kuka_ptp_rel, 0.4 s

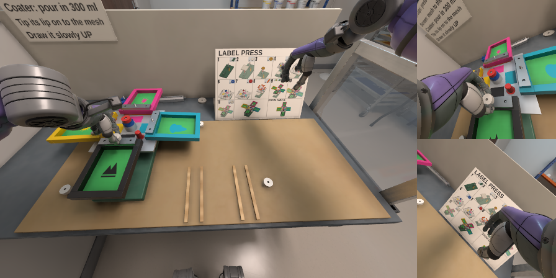R joints 142 59 -109 86 93 -55 14, 618 -304 229, 0 0 -100, 97 25 0, 39, tips 15 20 124, 24 73 125, 6 74 125, -10 40 66. L joints 142 68 -115 134 56 -84 96, 459 263 154, 0 0 -100, -89 -46 0, 22, tips 16 -28 124, 24 -65 125, 6 -66 125, -10 -41 64. Torso joints 389. Base. Head -3 50. Camera 176 -3 464, 65 -3 -76, -4 -100 0

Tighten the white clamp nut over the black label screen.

R: GRIP(39.3)
L: PTP_REL {A1 0.23, A2 11.56, A3 0.73, A4 -6.85, A5 18.55, A6 26.66, A7 -59.81}
L: GRIP(6.3)
L: SET_thumb({thumb_x -1.3, thumb_y 1.4, thumb_z 0.5})
L: SET_index({index_x 0.0, index_y 2.0, index_z -0.6})
L: SET_middle({middle_x 0.1, middle_y 2.0, middle_z -0.9})
L: SET_ring({ring_x 0.0, ring_y 0.0, ring_z -2.6})
